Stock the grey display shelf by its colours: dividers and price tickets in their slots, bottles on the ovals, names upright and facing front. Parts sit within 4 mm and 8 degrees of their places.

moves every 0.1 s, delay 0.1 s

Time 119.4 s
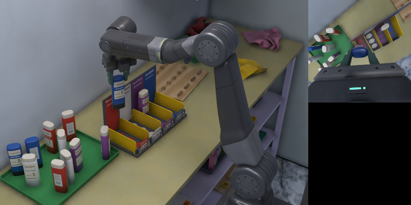C536 R472736610487597523588500547046e544659534

R534496540500492500500
R533497541501492500500
R531499542501492500500
R529501543501492500500
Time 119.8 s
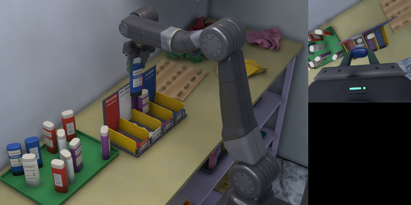C536 R486735628485597521582501558046e547660542

R526505544500491499500
R523509545500491499500
R519518543500492500500
R516527537501492500500
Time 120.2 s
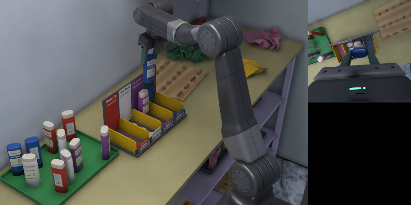C536 R497738648483597518573500568046e545666556

R511538526501492500500
R507545514501492500500
R503547505500493500500
R501544500500495500500
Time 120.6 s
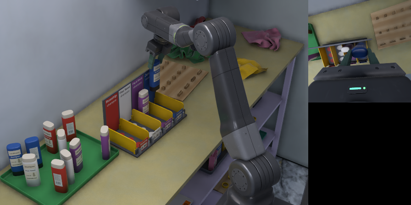C536 R501757658480597516564500577046e543672566

R500533498
R500521498
R501509498
hold
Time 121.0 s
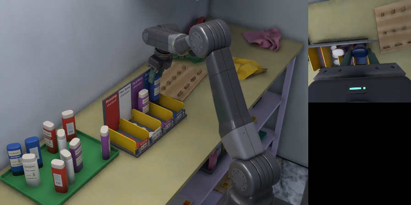C536 R501770659480597516562500579046e541675569

hold
hold
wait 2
R499499498
R499499497
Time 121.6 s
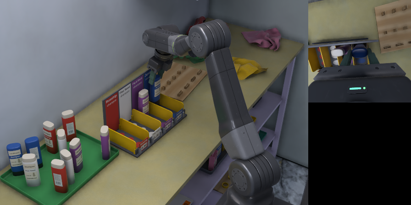C536 R501770659480597516562500579046e541675569

hold
R500498498
hold
hold
R501505499501500500500
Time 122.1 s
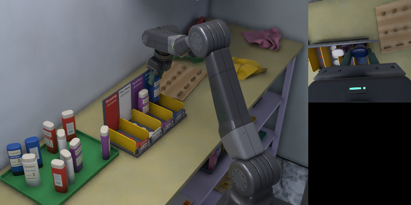C536 R501770658480597516562500579046e541675569

R501512500
R500514500
R500513499
R501509498
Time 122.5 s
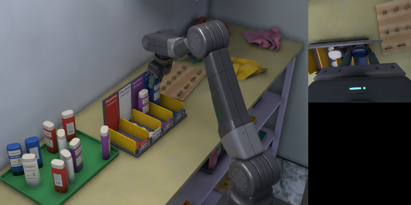C536 R501776659480597516562500579046e540677571

R501504498500500500512
R500501499
R500500499
hold
